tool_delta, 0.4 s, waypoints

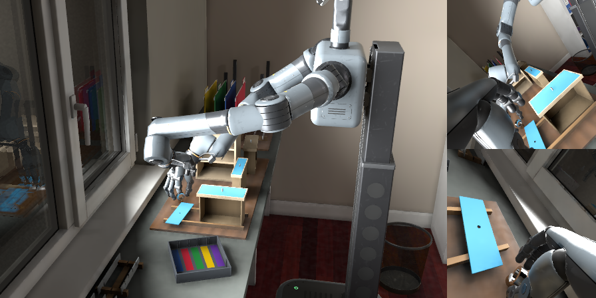R -158 922 1837, 0 100 0, -91 0 -41, 37, tips 17 20 124, 26 74 124, 6 73 125, -13 40 67. L -121 752 1595, 9 97 25, -34 26 -90, 73, tips 16 -2 124, 28 -92 125, 6 -91 125, -13 -40 67. Base. Camera 967, 0 37 93, 100 -1 0

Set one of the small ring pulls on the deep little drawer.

R500500500500500500486t500508500i500493500m500492500r500500500 L500500500500500500499t500500500i500500500m500500500r500500500 B500500500
